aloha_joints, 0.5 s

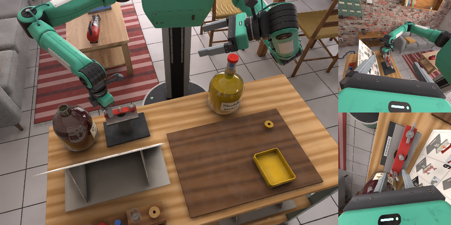R joints 87 56 -94 104 -94 83 -85, 576 -314 172, 1 0 -100, 73 69 0, 42. L joints 69 25 -30 91 -65 86 -37, 587 62 516, -18 -92 -36, -98 20 -3, 110. Torso joints 699. Base. Camera 1185 -39 975, -59 -2 -81, 2 100 -4
[1.208, 0.444, -0.518, 1.586, -1.130, 1.509, -0.648, 1.00, 1.517, 0.982, -1.649, 1.814, -1.640, 1.456, -1.491, 0.38, 0.699, 0.000, 0.000, 0.000]

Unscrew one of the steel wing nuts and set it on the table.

[1.217, 0.442, -0.517, 1.580, -1.128, 1.512, -0.643, 1.00, 1.530, 0.980, -1.654, 1.814, -1.634, 1.461, -0.326, 0.38, 0.695, 0.000, 0.000, 0.000]
